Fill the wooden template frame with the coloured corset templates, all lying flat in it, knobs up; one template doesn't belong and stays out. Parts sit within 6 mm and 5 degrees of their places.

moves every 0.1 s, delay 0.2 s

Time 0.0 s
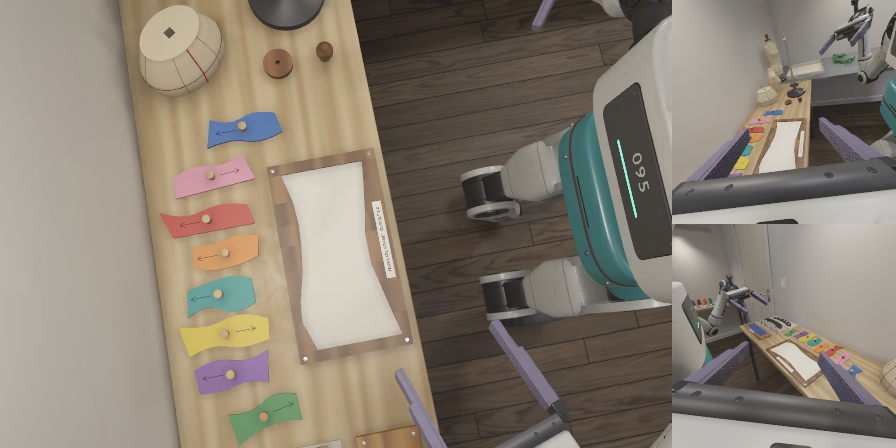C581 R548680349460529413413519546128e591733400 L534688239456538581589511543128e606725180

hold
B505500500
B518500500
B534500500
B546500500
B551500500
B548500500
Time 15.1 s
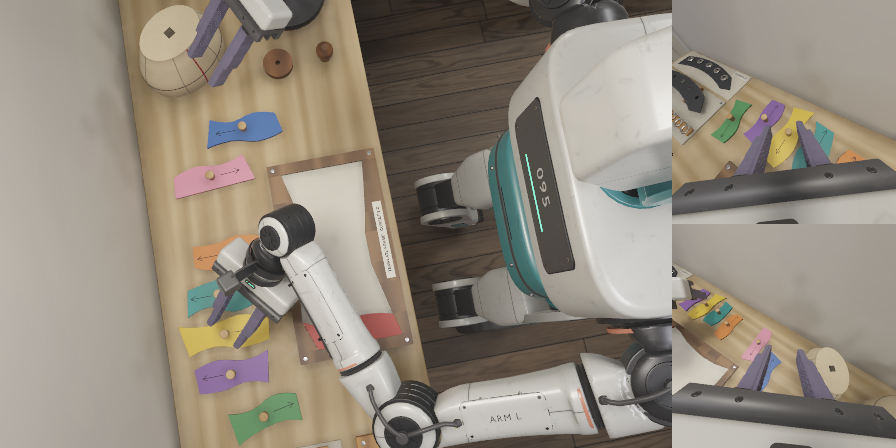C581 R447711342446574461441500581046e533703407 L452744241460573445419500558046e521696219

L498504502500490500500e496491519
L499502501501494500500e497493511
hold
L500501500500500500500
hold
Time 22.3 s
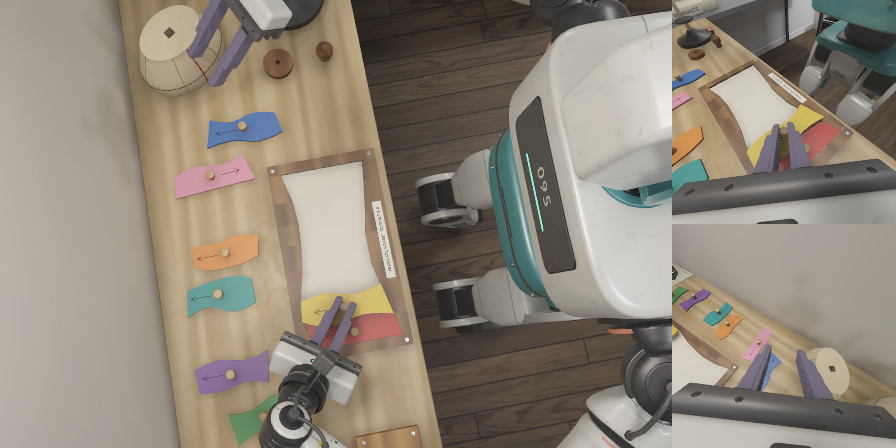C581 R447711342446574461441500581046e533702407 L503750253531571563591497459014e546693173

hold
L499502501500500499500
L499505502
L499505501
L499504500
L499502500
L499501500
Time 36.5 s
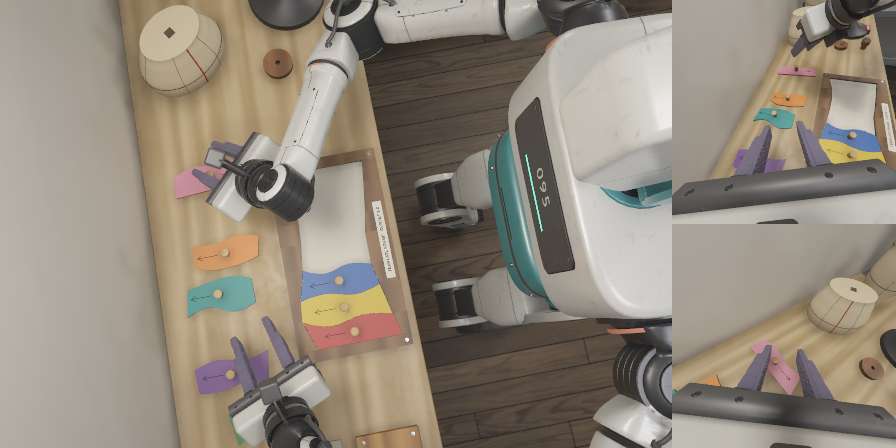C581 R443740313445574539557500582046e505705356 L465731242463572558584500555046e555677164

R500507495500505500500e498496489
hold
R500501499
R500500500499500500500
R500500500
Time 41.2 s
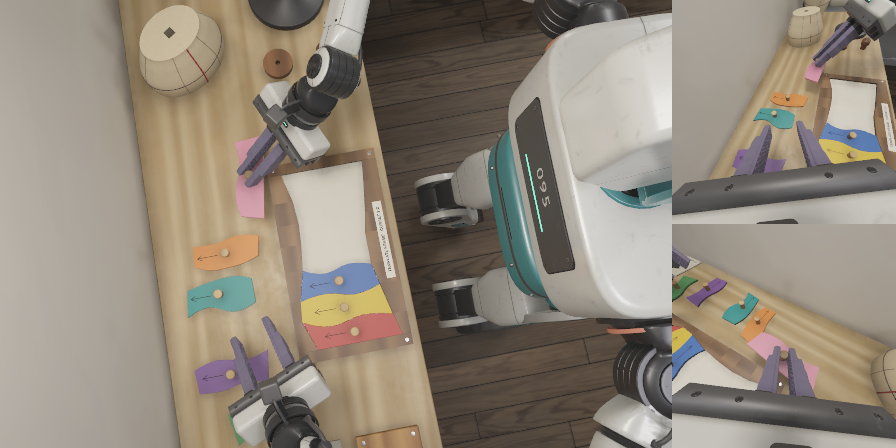C581 R460742306445573460442502582014e520676404 L465731242463572558584499555046e555677164

R513499499499481500500
R513500499500481500500
R513501499500481500500e504491503 Le500500500
R513500499500480500500
R513500500500480500500
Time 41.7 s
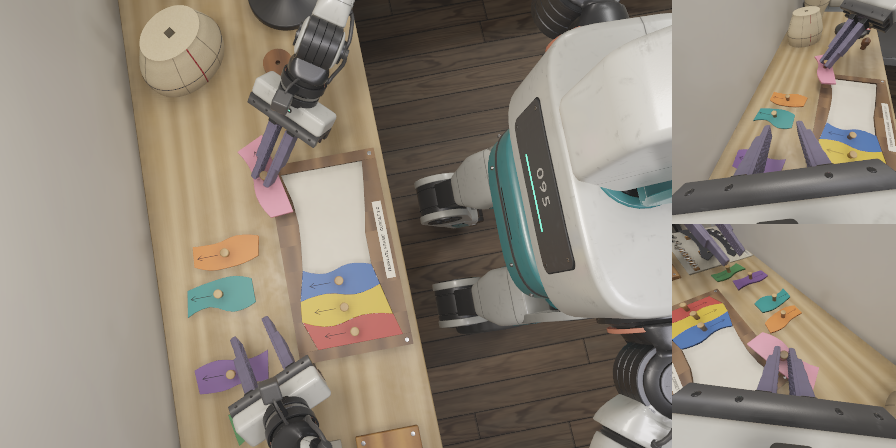C581 R467742306463573442417503556014e525673409 L465731242463572558584500555046e555677164

R514500500500481500500
R515500499500481500500
R514499499499480500500
R514500500499480500500
R514500501500481500500
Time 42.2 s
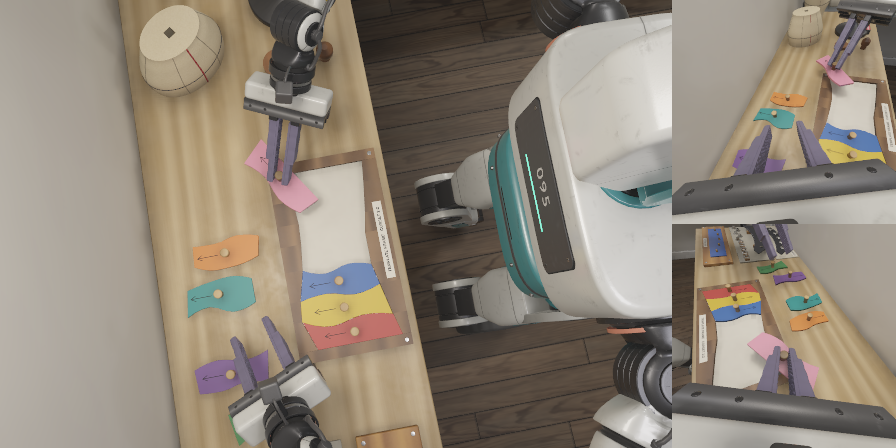C581 R475742305488573432402503520014e526674409 L465731242463572558584500555046e555677164

R515500501500481500500
R514500501500481500500
R514500501500481499500
R514500502500481499500
R514500502500481500500
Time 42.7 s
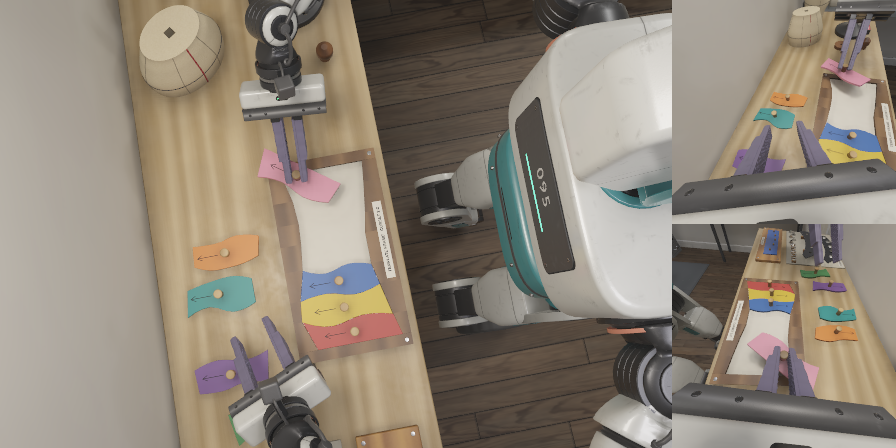C581 R482742306514572432401503484014e522677405 L465731242463572558584500555046e555677164

R513500502500481500500
R513503503500481500500
R513506503500481500500e487500485
R512511503500483500500
R509515503501486500500
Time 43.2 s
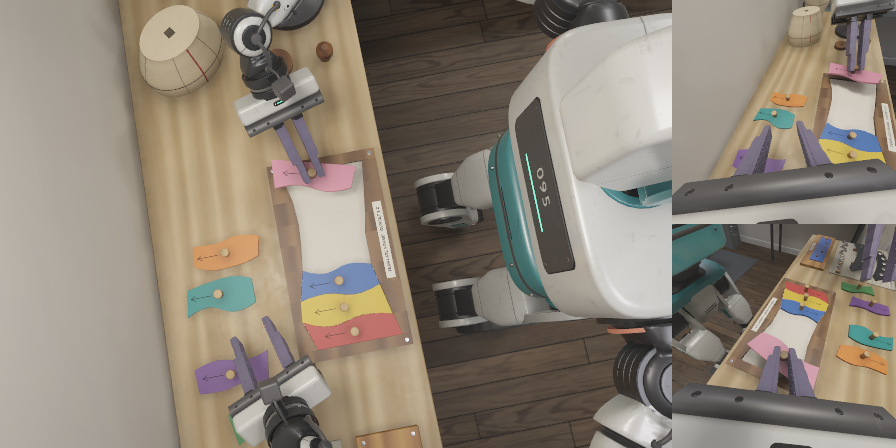C581 R489742307535572440412504453014e517678400 L465731242463572558584500555046e555677164

R507517502501490499500
R504514501500494500500
R502510501500497500500
R501505500
R500502500
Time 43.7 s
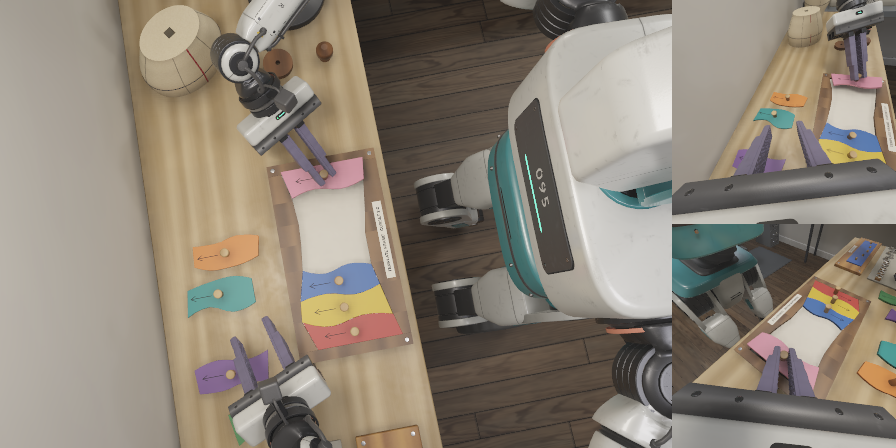C581 R494750308549572450426504433014e512682393 L465731242463572558584500555046e555677164

hold
hold
R499500499
R499501498
R499503499
R500504500
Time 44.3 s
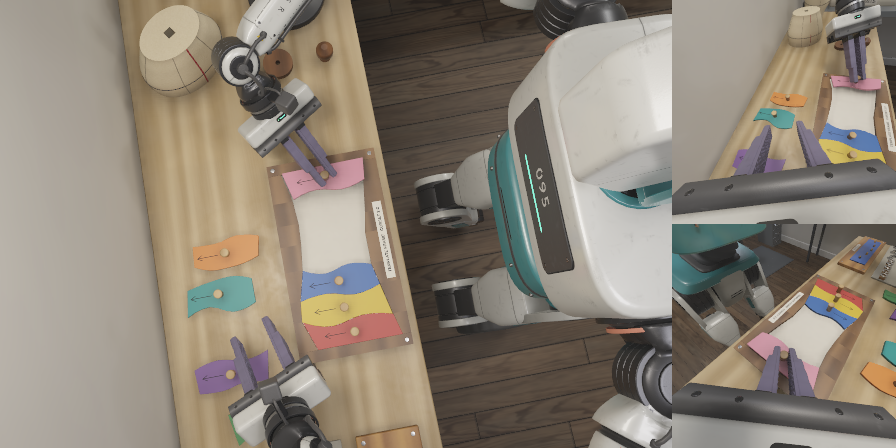C581 R494751308549572451426505433014e511682393 L465731242463572558584500555046e555677164

R500504500
R499503500
R499502500
R499501500
R499502500499500502500
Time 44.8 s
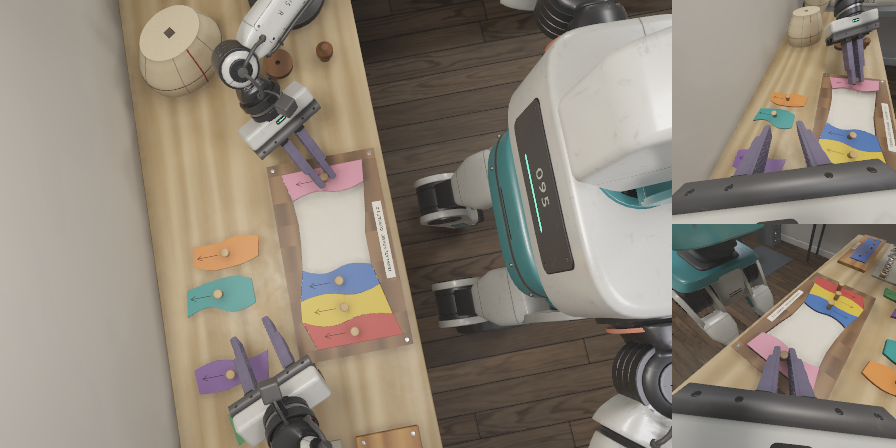C581 R493753308549572451426505433014e511683392 L465731242463572558584500555046e555677164

R499502500499500503500
R500502500499500504500
R500503500499500504500
hold
R499501501
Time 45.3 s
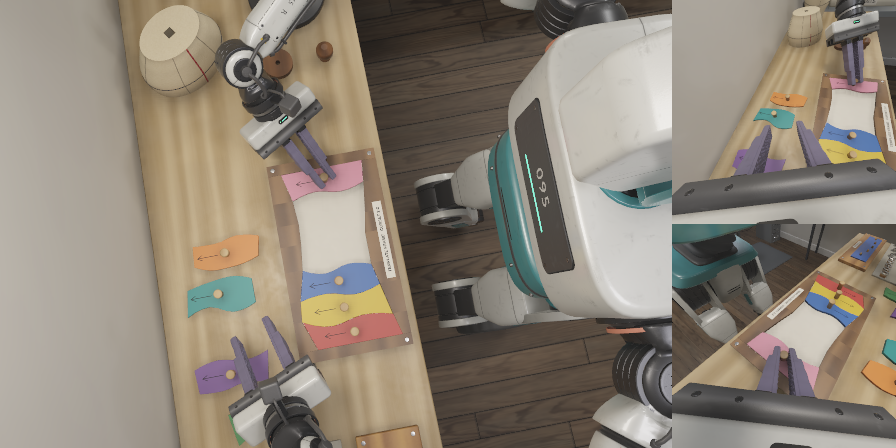C581 R493754308546573450426501433014e512683393 L465731242463572558584500555046e555677164

hold
hold
R499501501500501500518
hold
hold
hold
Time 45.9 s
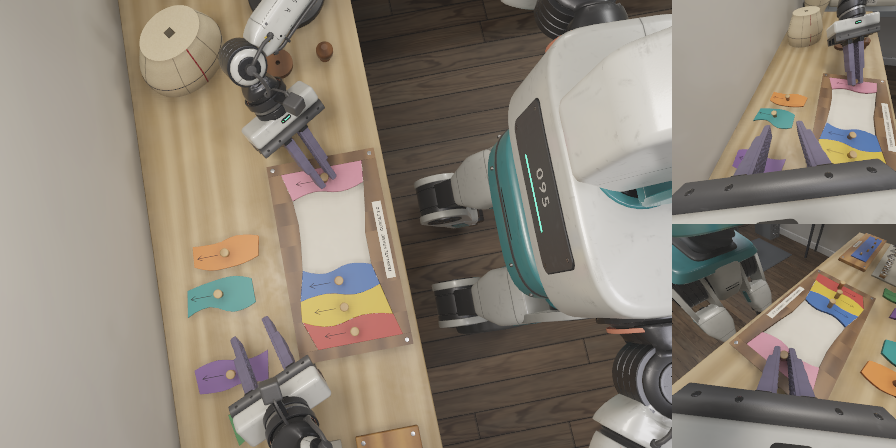C581 R493754308545574449425499434014e513683394 L465731242463572558584500555046e555677164

hold
R501500500
hold
hold
hold
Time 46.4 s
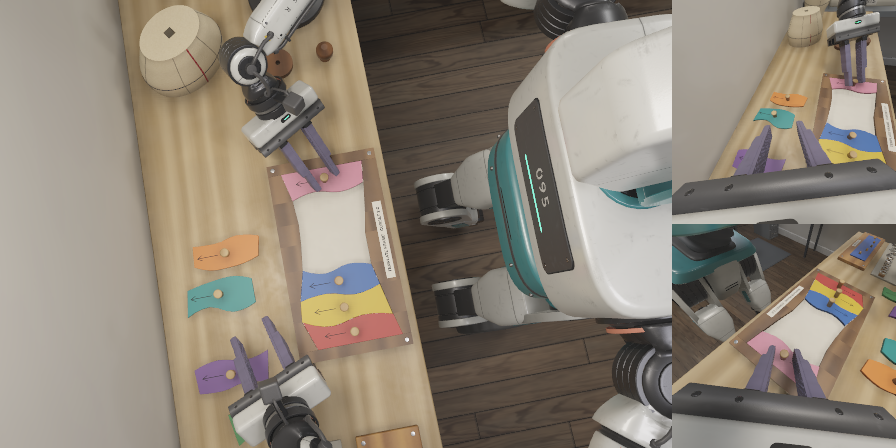C581 R493755308544574449425499434032e513683395 L465731242463572558584500555046e555677164

R500494500 L497504494
R499486500 L493510487
R495475498500502500500 L487519475
R490468496500505500514 L482526466
R479470494500511500500 L481527464500500501500
R470476492500516500500 L484523468
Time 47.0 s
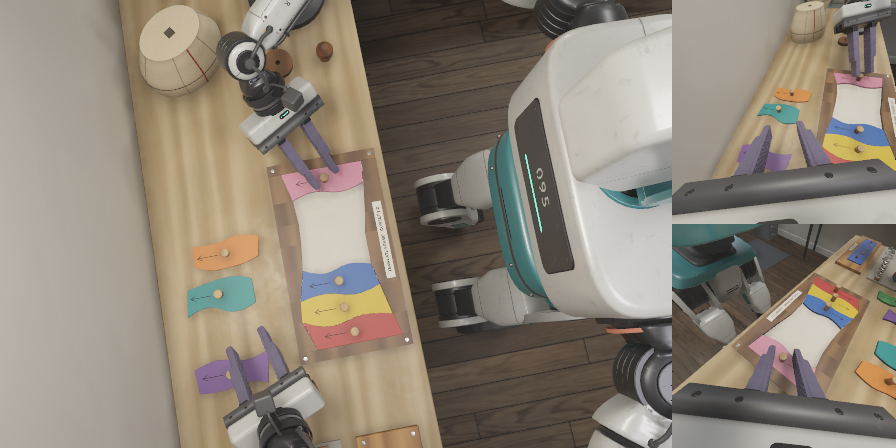C581 R492747308543574448424499435032e513679396 L461737234463572558584499554046e554682164

R465482490500519500500e499490499 L488517477
R464486490500519500500e498490498 L492510486
R463489490499519500500
R464490491499519499500 L499502498
R467489492499518500500
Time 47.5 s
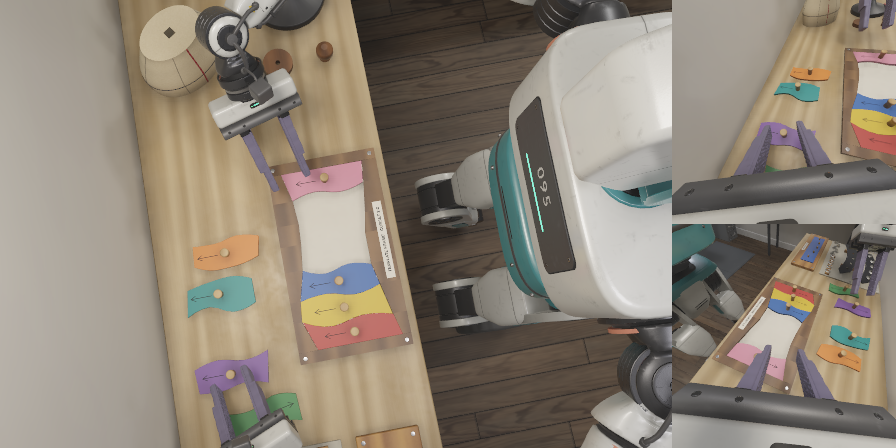C581 R477736304527574439409499459046e513675396 L454746222462572559584500554046e552685166

R472491493500515501500
R479494495500511501500
R487496497500507500500
hold
R498500500
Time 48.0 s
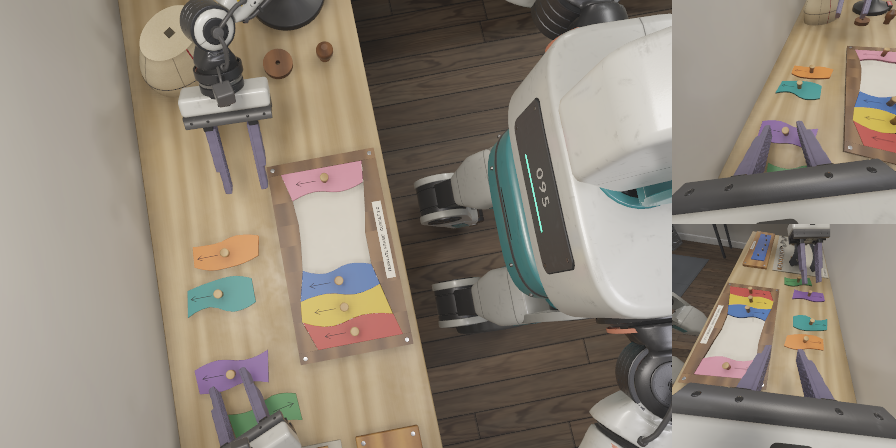C581 R460731300508573433401500487046e511673394 L454746221462572558584500554046e552686166

hold
R500500500
hold
hold
R501500500
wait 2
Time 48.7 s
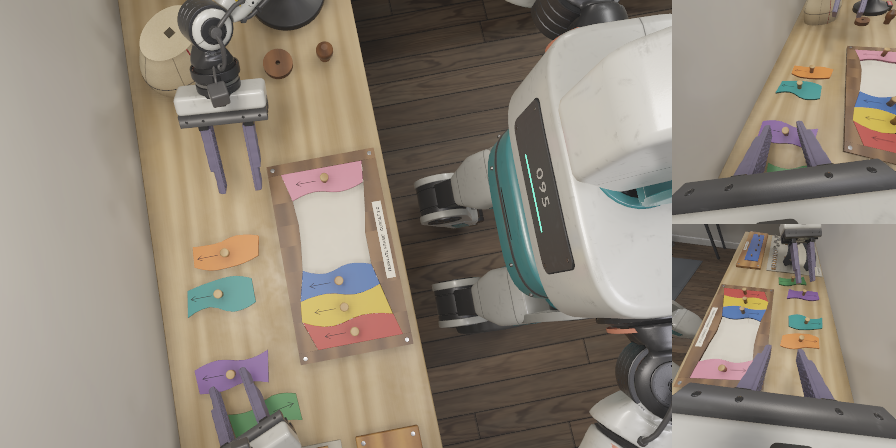C581 R459731300507573432401500490046e511673394 L454746221462572558584500554046e552686166

hold
L499507503
L497514506
L496518507500501500500
L496517506500501500488
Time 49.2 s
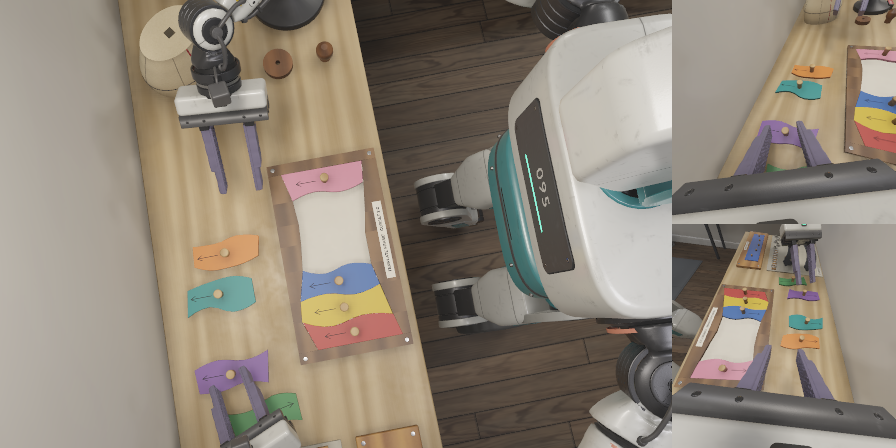C581 R459731300507573432401500490046e511673394 L454749222462572558584500554046e551687167

L497514504
L499510502
hold
L500501500
L500500500500500500466
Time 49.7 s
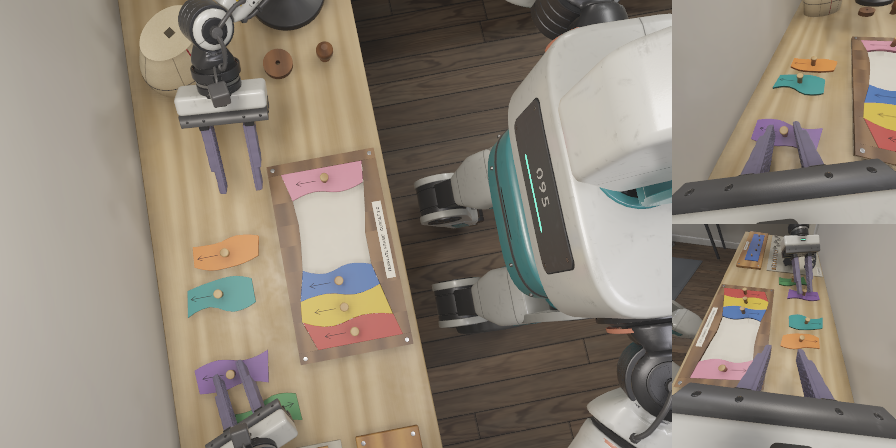C581 R459731300507573432401500490046e511673394 L452755224463572559584500554034e549691169

hold
hold
hold
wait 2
L500494500e499493499
L500486501
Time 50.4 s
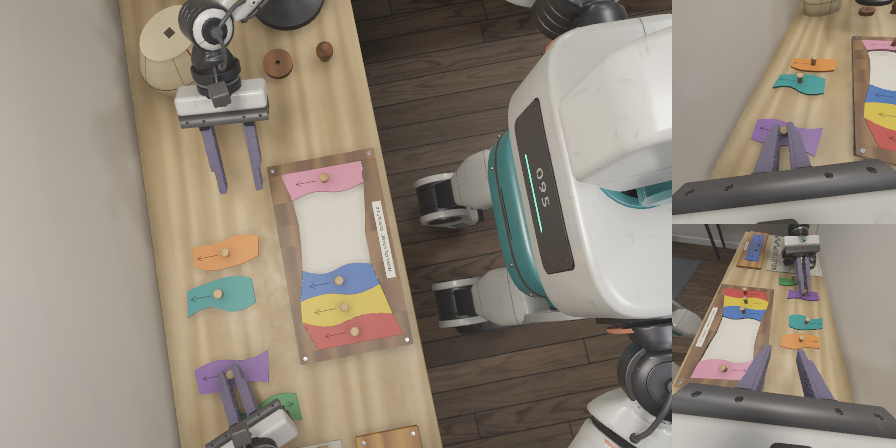C581 R459731300507573432401500490046e511673394 L452755224462572559584500554014e549691169

L503475506
L508469514
L515474527500500499500
L522484539
L525492546501500499500
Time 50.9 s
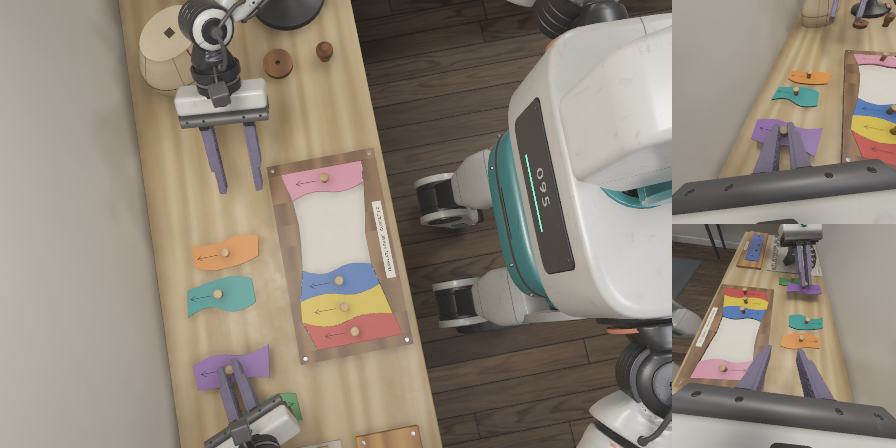C581 R459731299507573432401500490046e511673394 L456744231463572558584500554014e551683167

L527497547501500498500
L527500547
L527500547
L527500548501500499500e488494508
L527500548501500498500e484493511
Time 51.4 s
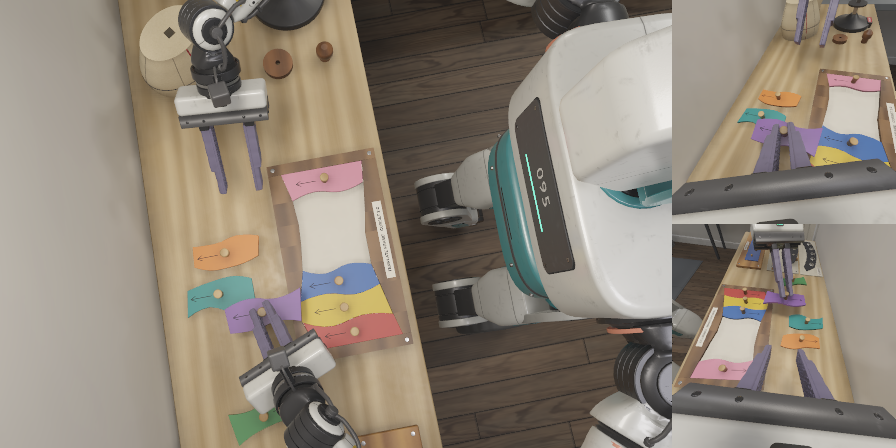C581 R459731300507573432401500490046e511673394 L469742253464573558584498554014e551680166

L526500547
L526500547501500498500
L527502547
L527506546
L524511542500500499500
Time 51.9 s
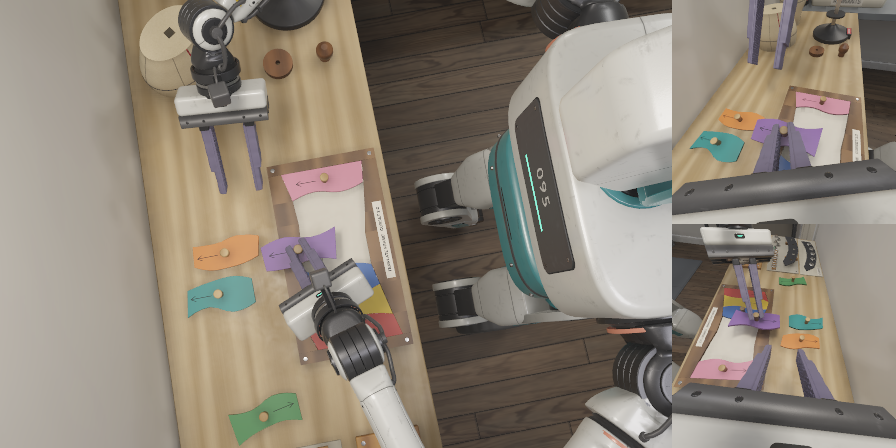C581 R459731299507573433401500490046e511673394 L483742279466573559584496554014e542679173

L520515536
L514515525501500499500
L509513515e494510512
L504509506e497505507
L501505502
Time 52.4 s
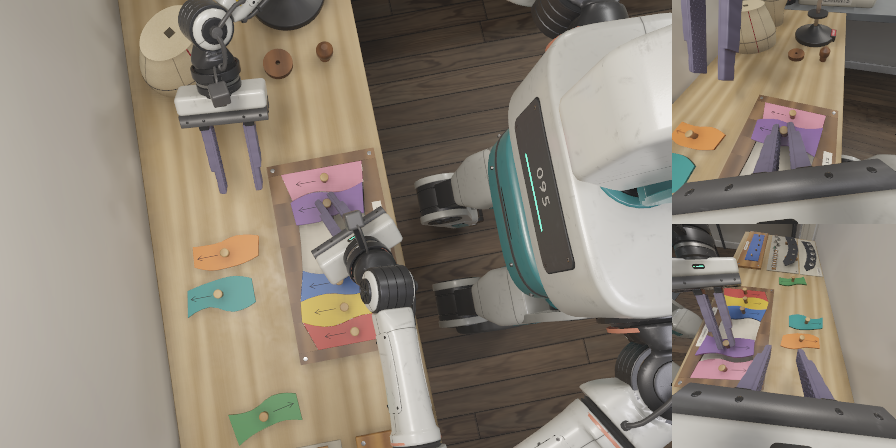C581 R459731299507573433401500490046e511673394 L495749299467573560584494554014e533688186

L500503499
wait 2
L500500500
hold
L500502499
L499504499501500499500
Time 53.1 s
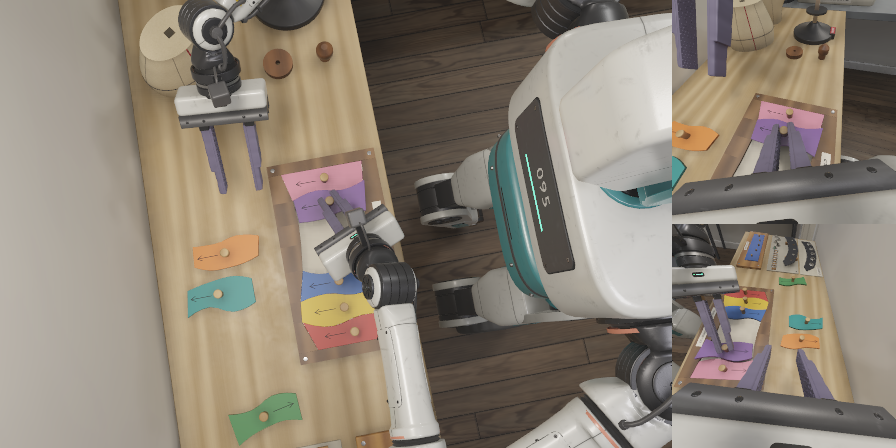C581 R459731300507573432401500490046e511673394 L495751299467573560584494554014e533689186

L499505499
L499504499501500500500
hold
L499501500
L499501500500500502500
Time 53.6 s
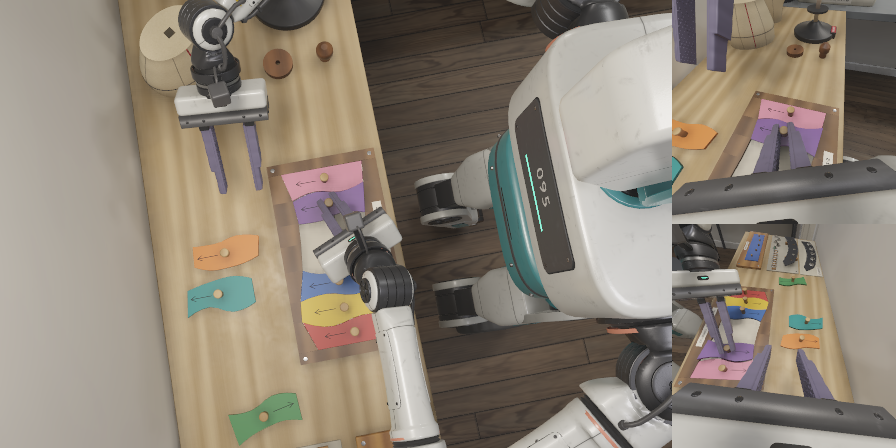C581 R459731300507573432401500490046e511673394 L494753298467572561584493554014e533691185

L500502500499500504500
L500502500499500504500
L500502501499500503500
L500502501500500502500
L500501501
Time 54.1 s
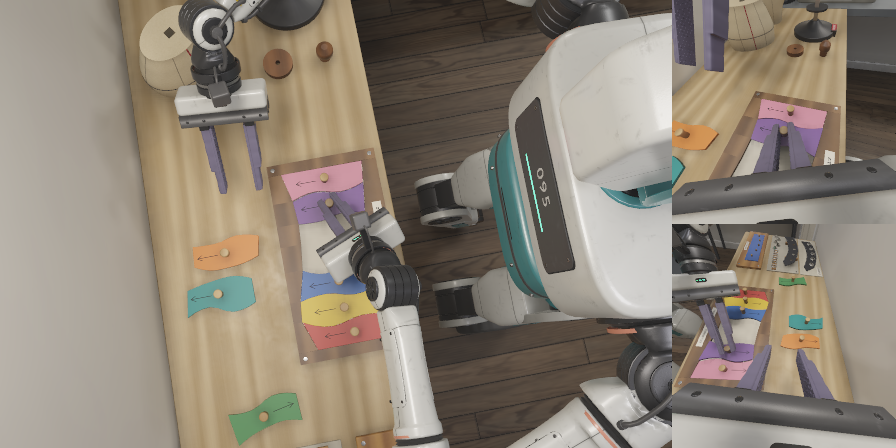C581 R459731300507573432401500490046e511673394 L495753299464571560584497554014e534693185

hold
hold
L500501501500500500518
hold
hold
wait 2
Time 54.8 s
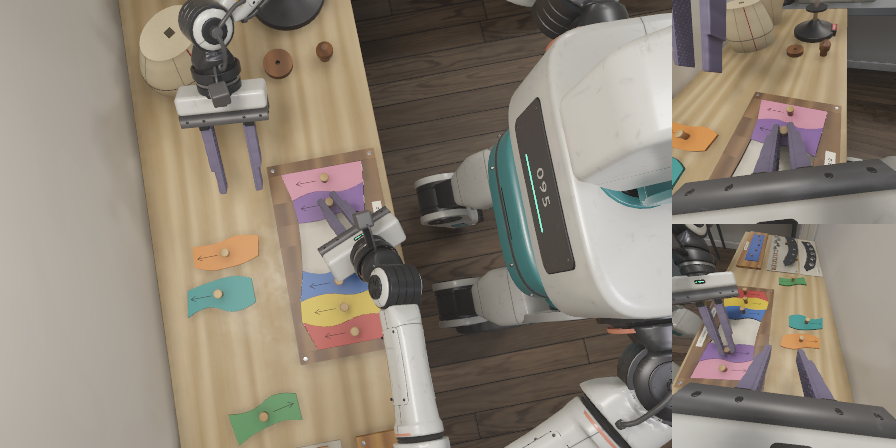C581 R459731300507573432401500490046e511673394 L495754299463571560584499554014e534694186

hold
hold
hold
L500494500
L499487499
L494477496
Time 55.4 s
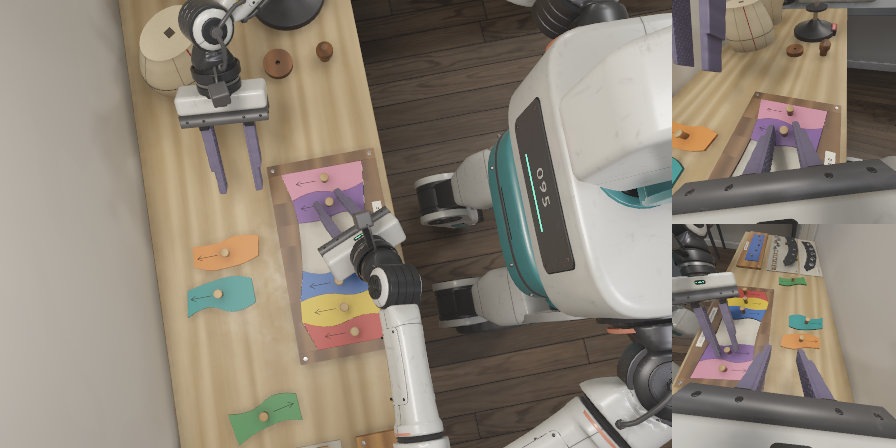C581 R459731300507573432401500490046e511673394 L495753299463571560584498554032e534694186

L486471492500500500514e497473494
L473476485
L461486477499500500500
L454495474
L452501473
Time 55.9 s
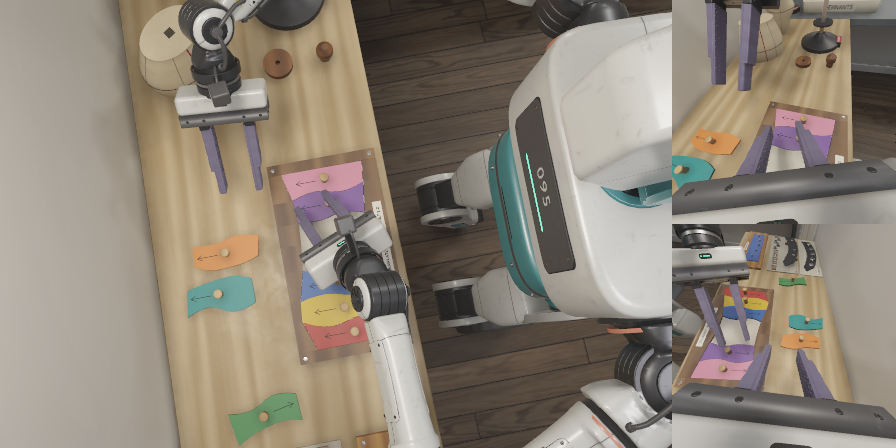C581 R459731300507573432401500490046e511673394 L486742294463571560584499554046e533684183

L452506472499500501500
L453508473
L458508476
L465507479
L475505485
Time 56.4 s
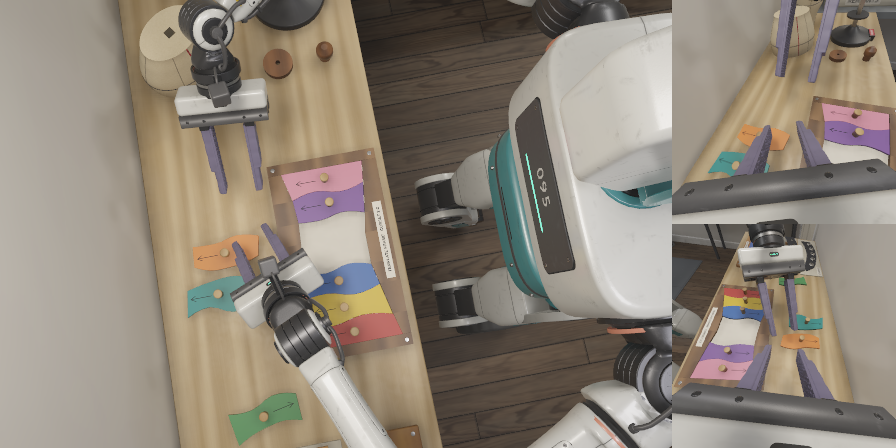C581 R459731300507573433401500490046e511673394 L460744279463572559584500554046e533681183

L485503491
L493501497
L498501499
hold
hold
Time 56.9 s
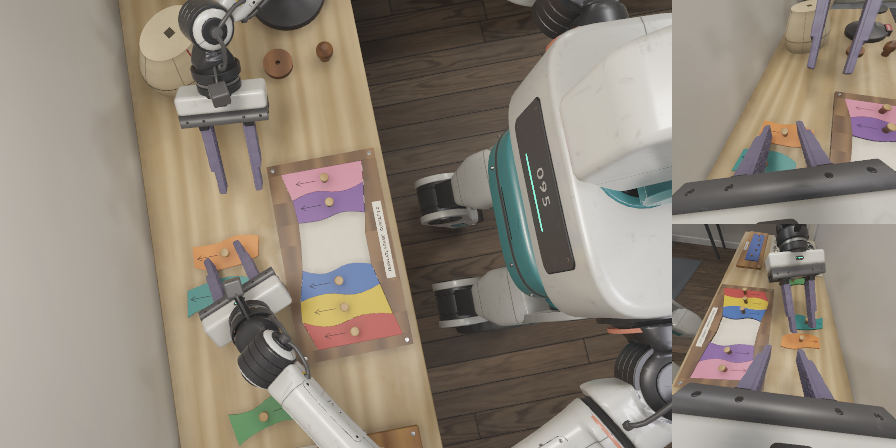C581 R459731300507573432401500490046e511673394 L450746274463571559584500554046e532684186

L498507502e497500504
L496514505
L495517506499499500500
L496517505499499500488
L497514504
L498510503
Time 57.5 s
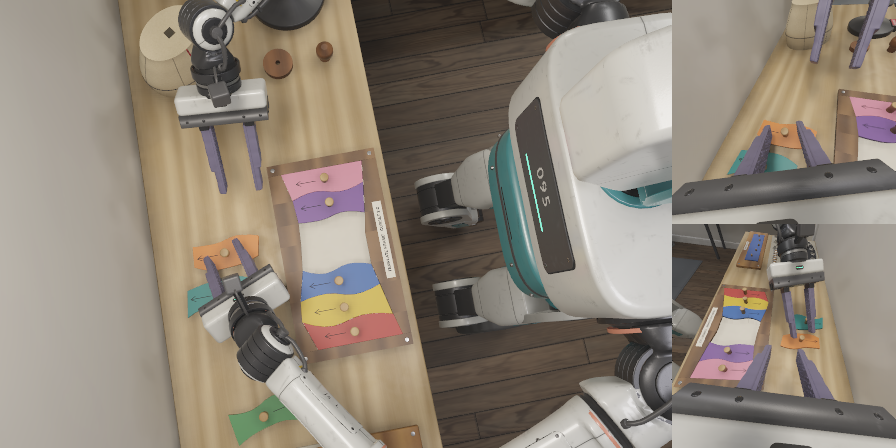C581 R459731300507573432401500490046e511673394 L449752276462572558584500554046e530687189

L500505501
hold
hold
L500500500500500500466
hold
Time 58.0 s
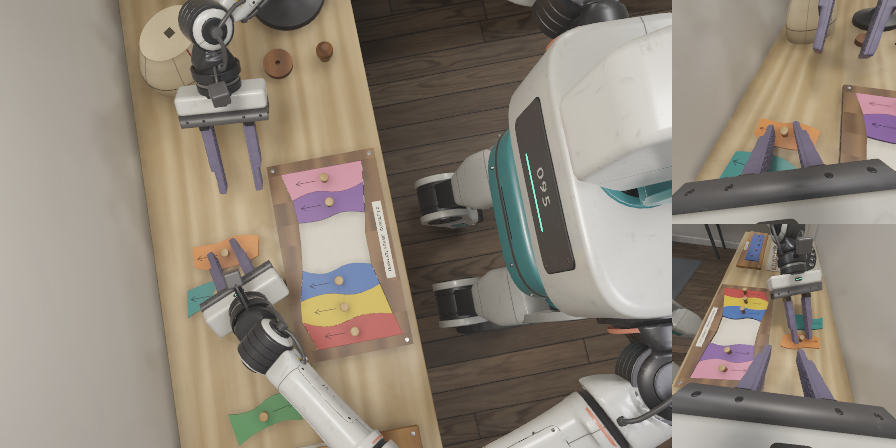C581 R459731300507573432401500490046e511673394 L448755277462572558584501554034e529688190

hold
hold
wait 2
L500493500
L501485500
L506474501
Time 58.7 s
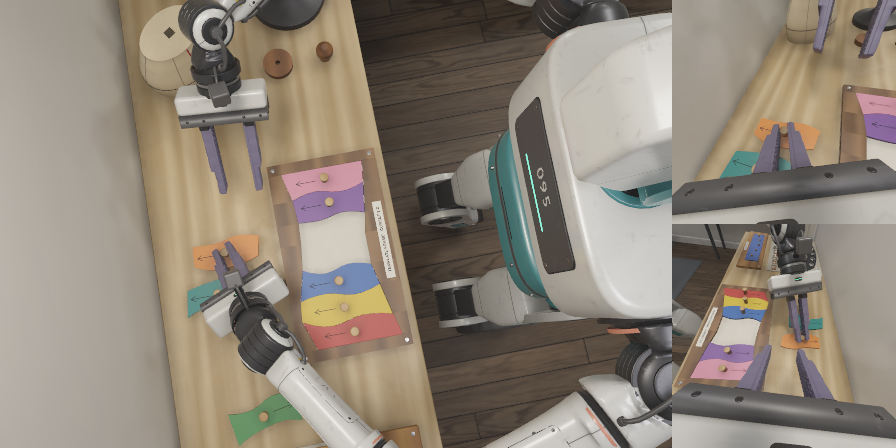C581 R459731300507573432401500490046e511673394 L448755277462572558584501554014e529688190

L515469503500500499500
L530474507501501498500
L542484509501501498500
L549492510501500498500
L551498511500500497500e511489485
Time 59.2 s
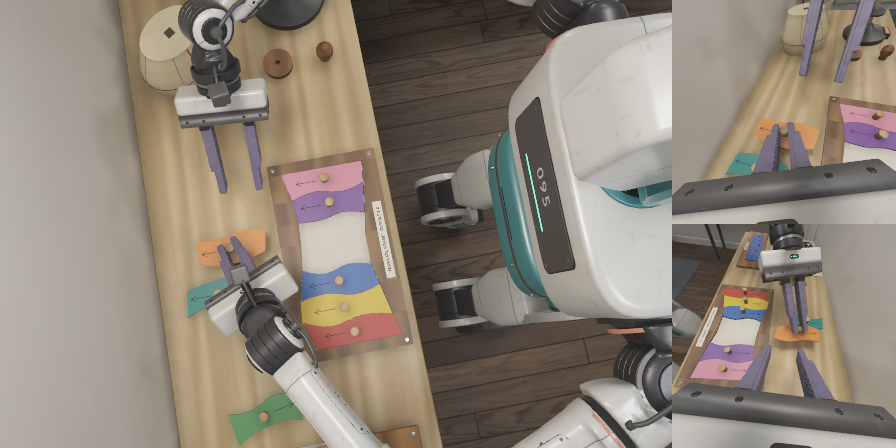C581 R459731300507573432401500490046e511673394 L455743278463572558584499554014e531680185

L552503512500501497500e509495489
L551507511501501497500e509501490
L547513510e508511493
L539516509501500498500e506515496
L528516507
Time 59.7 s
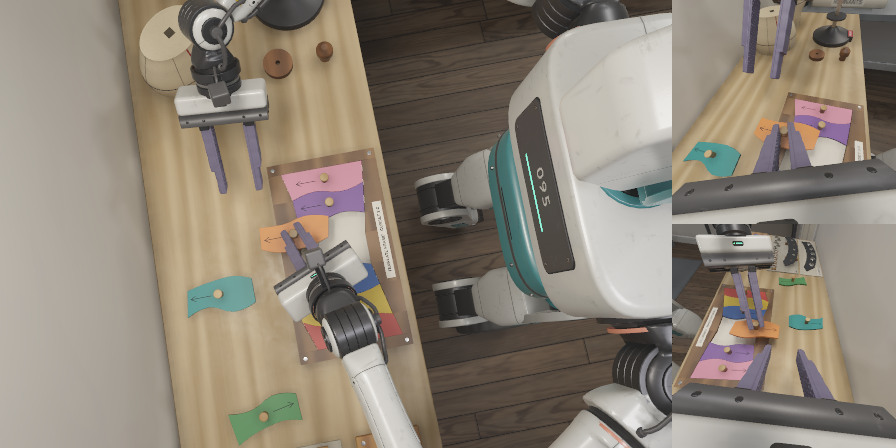C581 R459731300507573432401500490046e511673394 L485743284466573559584496554014e538679177

L517514504
L508509501500501499500
L502505500
L500503500
hold
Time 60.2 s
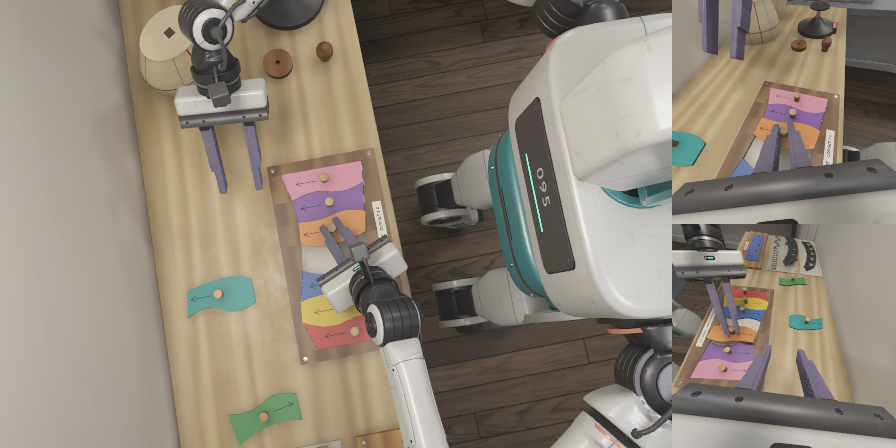C581 R459731300507573432401500490046e511673394 L496750287467573560584494554014e540684176

hold
hold
L500502500500499500500
L500505499499499499500
L499505499
L499504500500500500500
